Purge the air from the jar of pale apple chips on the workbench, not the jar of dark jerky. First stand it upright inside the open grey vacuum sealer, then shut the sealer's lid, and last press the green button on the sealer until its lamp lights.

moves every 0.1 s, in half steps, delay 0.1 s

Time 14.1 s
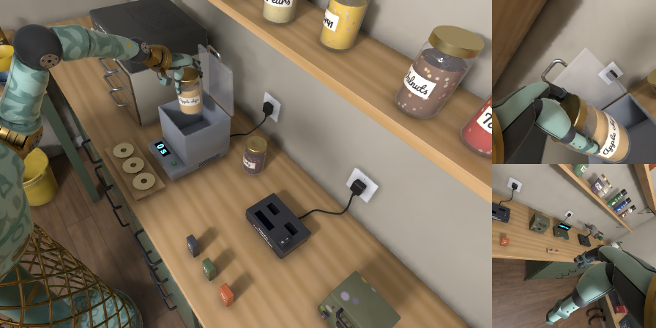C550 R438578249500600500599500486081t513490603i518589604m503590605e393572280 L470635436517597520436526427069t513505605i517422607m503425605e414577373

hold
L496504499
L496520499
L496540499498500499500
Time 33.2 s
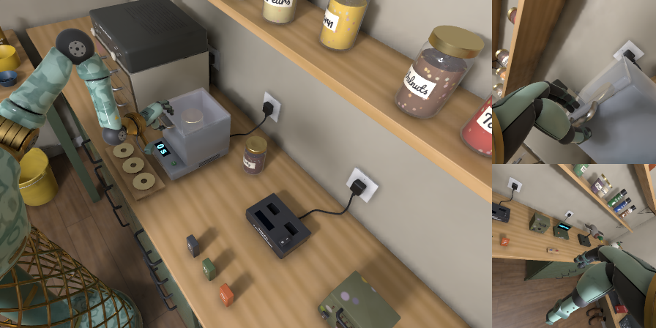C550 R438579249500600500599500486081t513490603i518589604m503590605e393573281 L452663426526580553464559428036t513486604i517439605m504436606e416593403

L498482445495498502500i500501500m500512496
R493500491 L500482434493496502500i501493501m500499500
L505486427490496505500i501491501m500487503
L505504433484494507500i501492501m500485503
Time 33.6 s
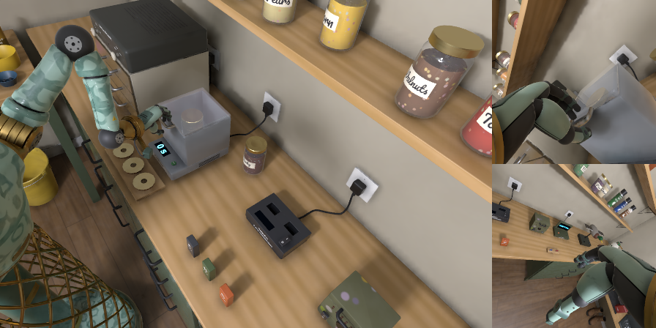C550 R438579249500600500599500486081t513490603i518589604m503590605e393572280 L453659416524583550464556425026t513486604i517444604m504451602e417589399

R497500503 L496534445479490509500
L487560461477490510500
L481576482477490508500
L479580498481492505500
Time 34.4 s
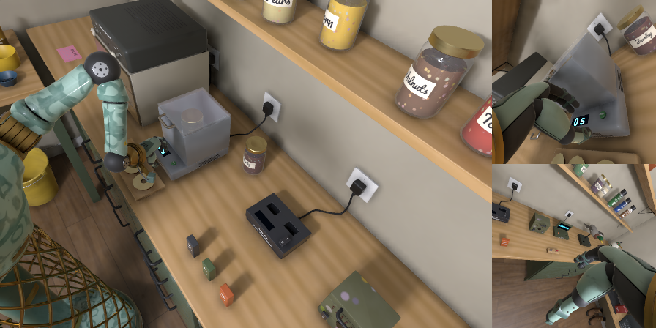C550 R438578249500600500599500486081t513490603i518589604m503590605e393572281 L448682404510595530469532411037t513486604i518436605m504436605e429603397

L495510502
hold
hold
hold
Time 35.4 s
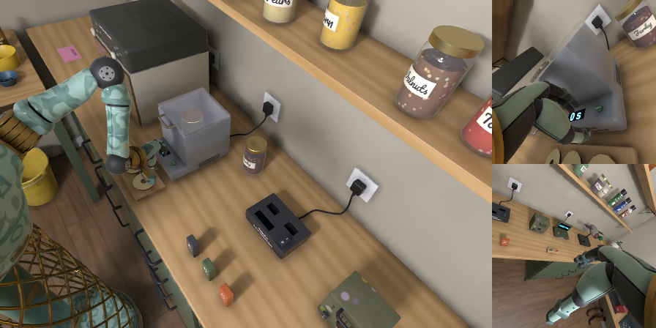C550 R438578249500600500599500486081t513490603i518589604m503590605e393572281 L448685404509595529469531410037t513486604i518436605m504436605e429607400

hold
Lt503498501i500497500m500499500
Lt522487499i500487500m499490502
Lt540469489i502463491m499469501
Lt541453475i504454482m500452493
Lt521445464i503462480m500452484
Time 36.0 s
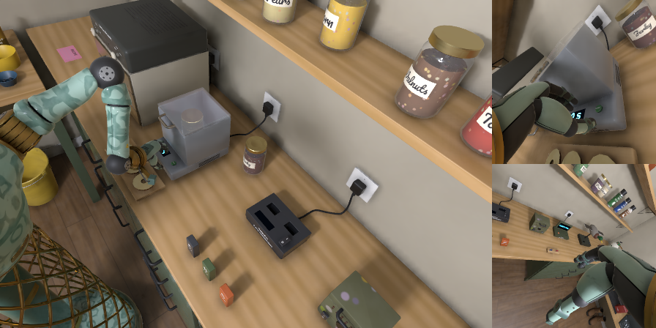C550 R438578249500600500599500486081t513490603i518589604m503590605e393572281 L448685404510595529469531410040t534475603i519421605m503425607e429607400

Lt497453467i502480485
Lt488471479i501490491m500486490
L496500499t493490492i500499499m500493493
Lt495502503i495517514m500511507
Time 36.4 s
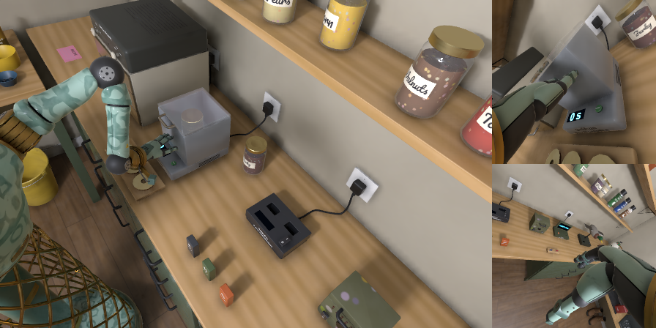C550 R438578249500600500599500486081t513490603i518589604m503590605e393572281 L448685404510595529469531410025t554417564i522383585m503377592e429607400

Lt494515510i492544524m500551514
Lt486527511i494566519m501581492
Lt477536504i497558507m502571463
Lt475534495i499535499m502537459
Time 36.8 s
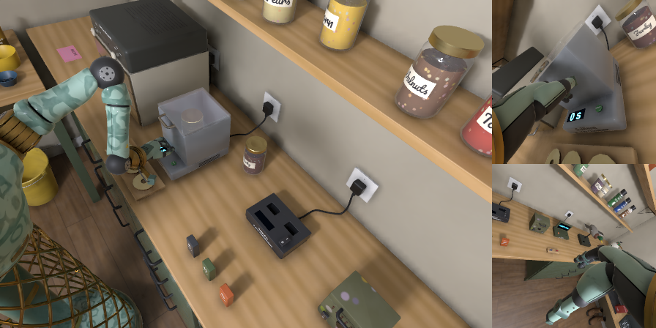C550 R438578249500600500599500486081t513490603i518589604m503590605e393572281 L448686404510595529469531410000t544428573i515421607m503426604e429607400

Lt482523495i500513498
Li500504499
hold
L503502503t499501499i500503499
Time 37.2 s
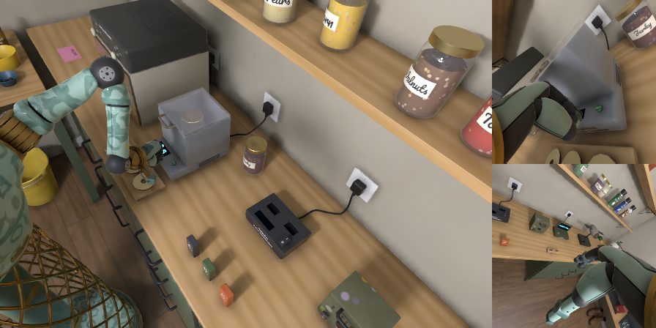C550 R438578249500600500599500486081t513490603i518589604m503590605e393572281 L448686404509595529469531410000t520460569i514455606m505463563e429607400

L513508511t499501499i500502499m500500499
L521514519t499501499
L525518523t499501499
L526522521i500499500
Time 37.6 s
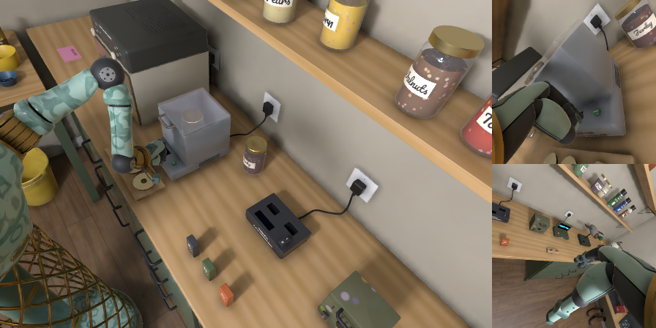C550 R438578249500600500599500486081t513490603i518589604m503590605e393572281 L451687407509595529470531410000t519462568i514460605m505463562e429608400

L518526515t499500500i500499500
L510526508i500499500
L504524501i500499500
L498520499i500499500
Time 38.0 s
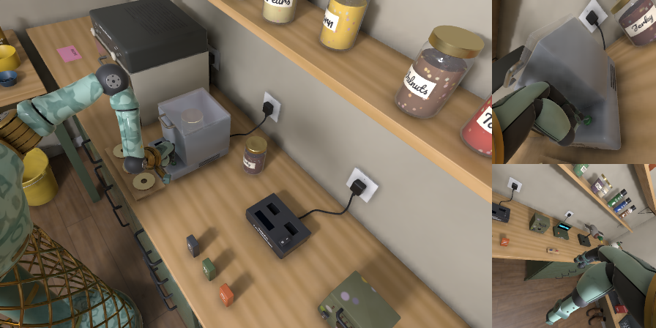C550 R438578249500600500599500486081t513490603i518589604m503590605e393572281 L456693411509595529469531410000t518463568i515462604m505463562e430612400

L496514499i500499500
L496512499
hold
hold
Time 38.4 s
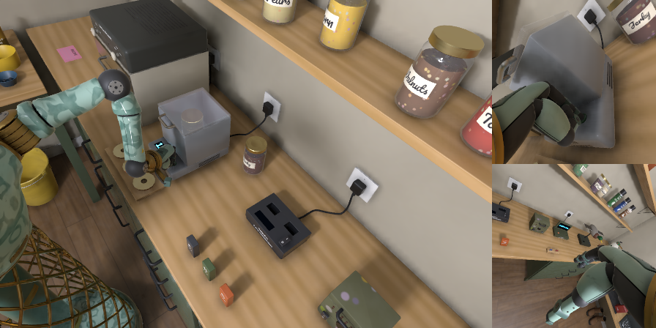C550 R438578248500600500599500486081t513490603i518589604m503590605e393572281 L456696411510595530470532410000t518463568i515461604m505463562e432614399

L497510501497500501500i499500500
hold
Li500499500
Li499498500
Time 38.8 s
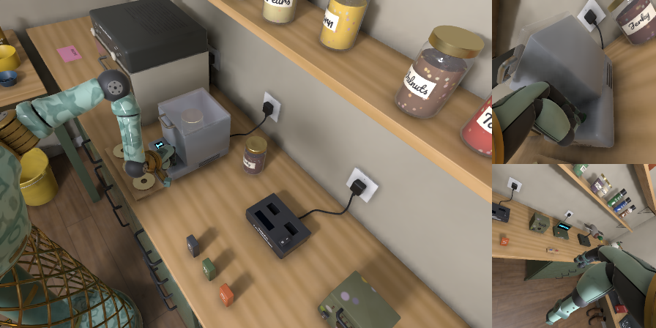C550 R438579248500600500599500486081t513490603i518589604m503590605e393572281 L456695411511595530470532410000t518463568i514460605m505463562e432614399

L497502503i500499500
L497482503
L497456490
L496438466i500499500
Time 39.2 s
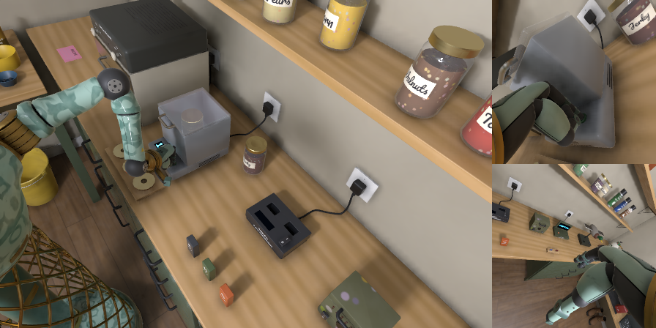C550 R439579249500600500599500486081t513490603i518589604m503590605e393572281 L456694411510595529469531410000t518463568i515461604m505463562e431612399

L494430444500500500500i500499500
L494430427497500501500i500499500e497458475
L495434425i499500500e498464471
L497442432i499500500e501468466
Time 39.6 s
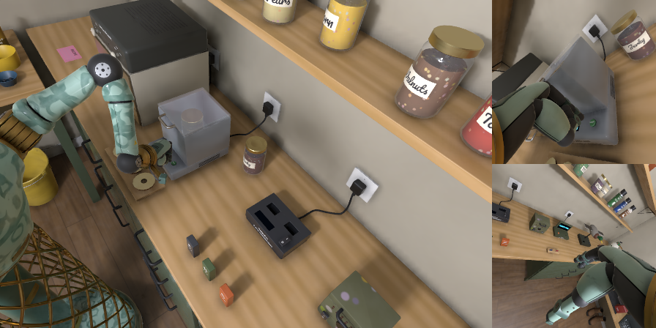C550 R438578249500600500599500486081t513490603i518589604m503590605e393572281 L456680400510596528469530409000t518463568i515462604m505463562e429602396

L499452444i500499501
L498462456497500501500i500498501
L498476471
L496490488
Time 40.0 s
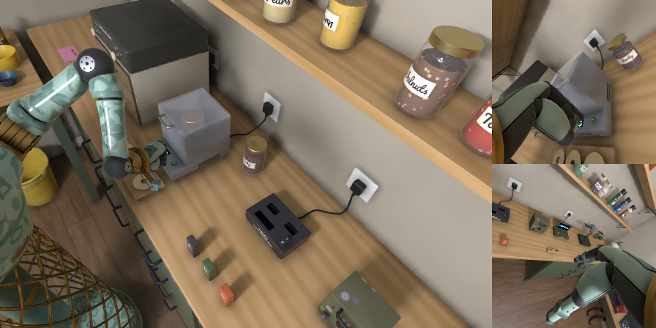C550 R438579249500600500599500486081t513490603i518589604m503590605e393572280 L456668387509596527469529409000t518463568i515461604m505463562e428595390

hold
L497500501
hold
hold
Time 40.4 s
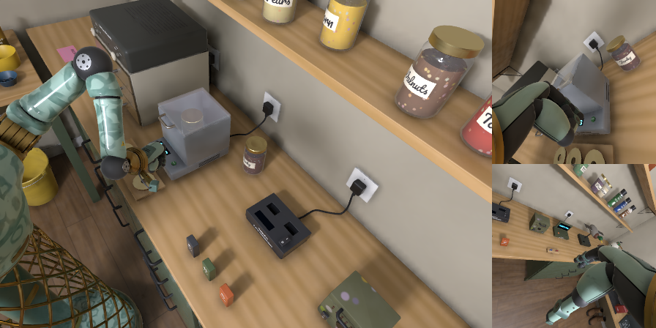C550 R438578249500600500599500486081t513490603i518589604m503590605e393572281 L455667385509596527469528409000t518463568i515460605m505463562e428594389

hold
hold
hold
hold
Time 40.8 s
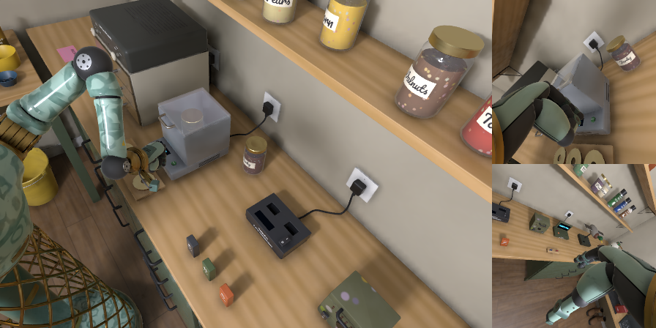C550 R438578249500600500599500486081t513490603i518589604m503590605e393572281 L456667386509596527469528409000t518463568i515460605m505463562e428594389

hold
hold
hold
hold
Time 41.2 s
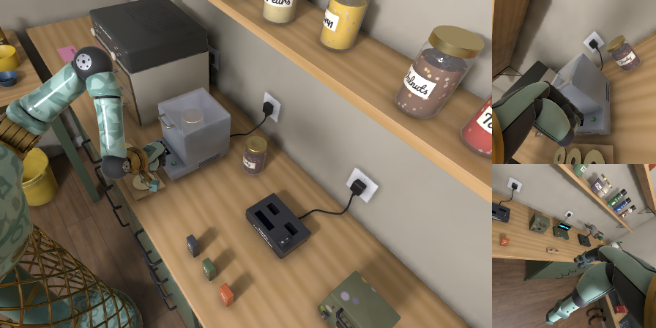C550 R438578249500600500599500486081t513490603i518589604m503590605e393572281 L455667386509596527469528409000t518463568i515460605m505463562e428594389

hold
hold
hold
hold
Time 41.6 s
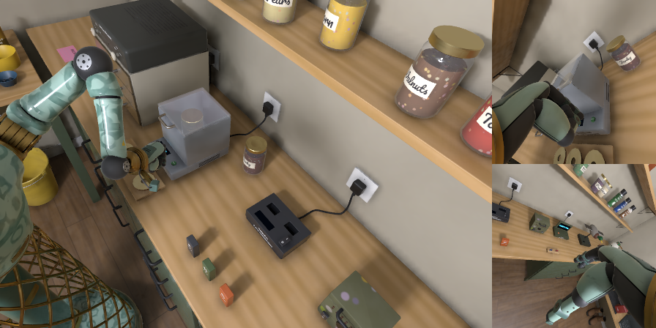C550 R438578249500600500599500486081t513490603i518589604m503590605e393572281 L455667386509596527469528409000t518463568i515460605m505463562e428594389

done
